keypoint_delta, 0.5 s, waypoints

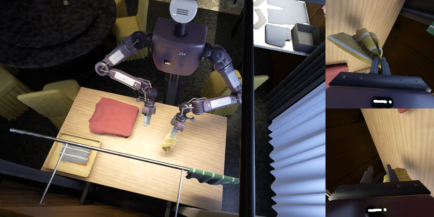R -56 1173 478, -11 64 -76, 40 73 56, 40. L 110 1157 393, -34 73 -59, 13 -59 -80, 8. Base. Camera 2265, 4 89 45, 100 -4 0

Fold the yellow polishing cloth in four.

R487511523496496498522487484 L492491486502520522492506518 B500500500
